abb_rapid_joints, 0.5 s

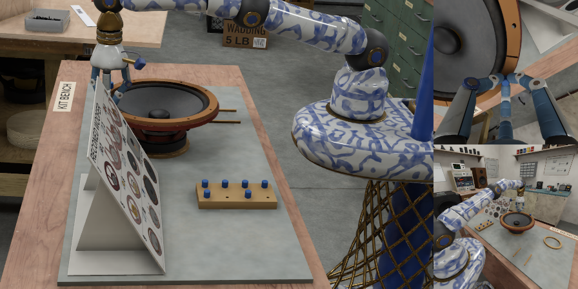R joints -10 66 -21 29 19 86 -23, 703 58 158, 0 1 -100, 92 39 0, 8, tips 0 -12 146, 10 5 146, -11 6 145. Torso joints 579. Base. Camera 660 1609 796, -13 -89 -43, -99 11 7
MoveAbsJ [-10.1,66.0,-20.6,29.3,19.3,86.4,-22.9], vmax, fine, tool0;
g_MoveTo 8.2;
Set_thumb [0.0,-12.3,145.5];
Set_index [10.2,5.3,145.6];
Set_middle [-10.7,6.2,145.1];
Set_torso [579.2];
Set_base [0.0,0.0,0.0];

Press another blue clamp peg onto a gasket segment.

MoveAbsJ [-10.2,66.1,-20.5,30.5,19.3,85.3,-23.1], vmax, fine, tool0;
g_MoveTo 8.4;
Set_thumb [0.0,6.6,134.5];
Set_index [-13.9,-8.3,127.5];
Set_middle [12.3,-7.4,128.0];
